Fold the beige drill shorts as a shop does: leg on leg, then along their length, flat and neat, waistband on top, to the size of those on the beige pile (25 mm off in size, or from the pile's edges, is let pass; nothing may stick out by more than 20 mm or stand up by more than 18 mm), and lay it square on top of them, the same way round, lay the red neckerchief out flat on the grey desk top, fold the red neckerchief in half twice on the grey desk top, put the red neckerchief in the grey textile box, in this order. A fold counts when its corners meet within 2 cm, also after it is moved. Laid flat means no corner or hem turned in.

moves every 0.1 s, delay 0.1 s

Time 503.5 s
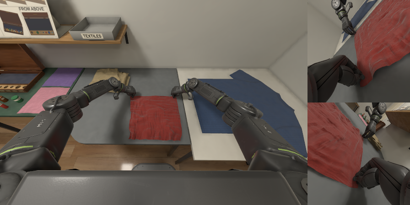C555 R542657372500599515404496527000t512546601i518539605m504539606r490539602l477540592e586590295 L462657374500599515403504474000t511454600i517464603m502460606r489462602l477460592e420584299 E500554

hold
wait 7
R500488497 L500488497500501500500
R500476495501500499500 L500476495
R500471489 L501471489t506479487
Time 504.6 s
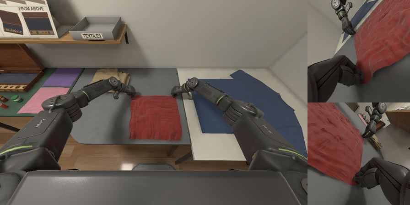C555 R543655372500599515404496527000t512546601i518539605m504539606r490539602l477540592e586589295 L462655373500599515403504475000t511454600i517464603m502460606r489462602l477460592e419584299 E500554

R500475481 L501474480501500500500
R499480469 L502480468
R498483459t502506497i499493497m500498497r500504500l500504500 L503482458t501511505i501496501m501500499r500499500l500499500e465480483
R498486447t501501498i500496498m499499498 L504485446i501495501m501498500r500496500l500496500e463478479
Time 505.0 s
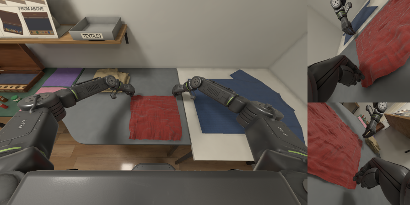C555 R542646363501599516404497528000t512545601i518540605m504540606r490539602l477540592e600584289 L463646364499599516403503475000t511454601i518462604m502460606r489462602l477460592e405576294 E500554

R497488440t500498499i501498499m499500499r500503500 L505487438t501502502i501500499m501501498e464478476
R497491435t499495501i501500500m499500500 L505491433t500504502i501500500m501501499e467482474
R497493435t499495501m500501500 L505493433t499508503i500499501m500501499e472485475
R498497437498499500500t499495501e526490472 L505497436498501500500t499508502i500499501
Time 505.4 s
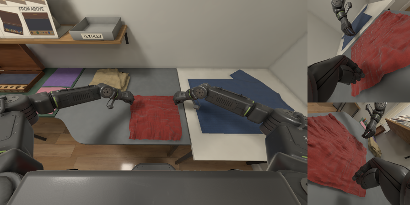C555 R541643345501599517404497528000t512543600i520540605m502540605r490542602l477543592e610582281 L464643345499599516403504475000t512454602i520460604m503458606r489458602l477456592e395570287 E500554

R497499440498498500500i500501500m501501500e521492474 L505499440
R498501443497497500500e518492476 L505500444497503500500t498508502i501499500
R497501444497496500500t498496501 L505501446497504500500t498507501i501499500
R498502446496495500500i501501501 L505502448496505500500t498506501
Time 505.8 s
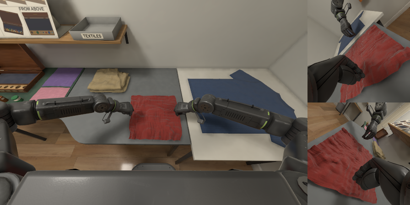C555 R541642324501599515403497526000t512542600i520540604m503540604r490542602l477544592e618578271 L465642325500599514403503476000t512456601i520460604m502458606r489458602l477456592e388566279 E500554

R498504448495494500500 L504504449496506500500t498505501i501499501m501501499
R498505451495494500500t497495501 L504505452496506501500
R498506453495494500500 L504506455495506501500
R499507456495494499500 L504507459495506501500
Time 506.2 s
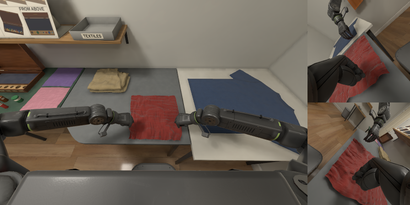C555 R540643306500599510402498519000t512542599i521540605m503540604r490542602l477544592e622577264 L467644307500599510401502483000t512457601i521460605m503458606r489458602l477456592e384567273 E500554

R499507462496494499500t497496501i501502501m500501501 L504507463496506500500i501499500
R499505474 L503505475497504500500t497505501
hold
R500501496499499500500
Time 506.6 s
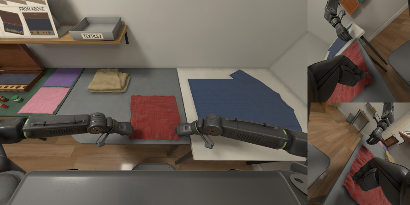C554 R539646294501600506401500513000t512541599i521540605m503540604r490542602l477544592e624576259 L468646296500600506401501489000t512458601i521461605m503459605r489458602l477456592e383569270 E500554

Rt496496501 L500500499t496504501
hold
Li502497501
R500501499t496495501i501502501 L500501499t496504501
R500507500t496495500 L501508502
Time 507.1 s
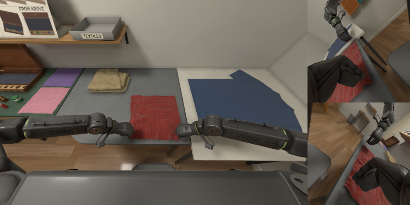C555 R539646294501600505401500513000t512541599i521540605m503539604r490542602l477544592e624576259 L468646296500600505401501489000t512458600i521461605m503459605r489458602l477456592e383569270 E500554

R500515501 L502515504
R500521503 L502521506
R500522503500500501500 L502521506
R501515501 L501515504
